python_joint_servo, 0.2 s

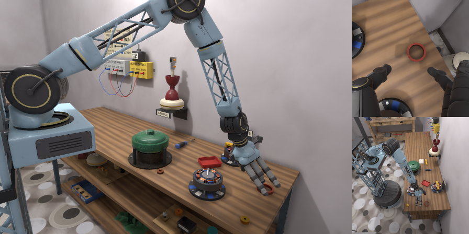R joints 21 54 -1 103 -36 -3 122, 780 -277 79, 42 -14 -90, -29 -96 1, 93, tips 0 -61 176, 30 121 160, 0 55 178, -30 121 160. Torso joints 632. Base. Camera 12 -741 583, 57 77 -29, 81 -59 3
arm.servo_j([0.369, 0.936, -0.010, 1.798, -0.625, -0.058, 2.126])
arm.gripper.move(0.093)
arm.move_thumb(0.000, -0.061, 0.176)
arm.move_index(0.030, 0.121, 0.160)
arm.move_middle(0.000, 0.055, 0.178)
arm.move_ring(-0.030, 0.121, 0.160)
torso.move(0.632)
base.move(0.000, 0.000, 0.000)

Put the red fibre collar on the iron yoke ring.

arm.servo_j([0.425, 1.005, 0.060, 1.666, -0.612, 0.052, 2.122])
arm.gripper.move(0.081)
arm.move_thumb(0.000, -0.057, 0.176)
arm.move_index(0.030, 0.123, 0.158)
arm.move_middle(0.000, 0.042, 0.177)
arm.move_ring(-0.030, 0.123, 0.158)
